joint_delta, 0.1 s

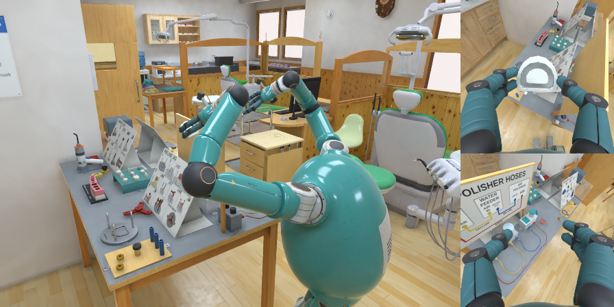R joints 114 78 -37 120 84 -103 131, 437 -210 502, 83 5 -56, 26 -92 31, 81, tips 0 -50 146, 12 48 147, -12 48 147. L joints 113 79 -37 119 -95 101 -25, 438 215 498, 82 -6 -57, -4 -100 5, 61, tips 0 39 145, 12 -37 147, -12 -40 147. Torso joints 470. Base. Camera -224 1058 801, 48 -80 -35, -86 -51 -1

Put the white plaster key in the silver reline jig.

R501499499500500499500501t500500500i500500500m500500500 L499501500500500499499485t500486498i500510499m500512499 B509503495
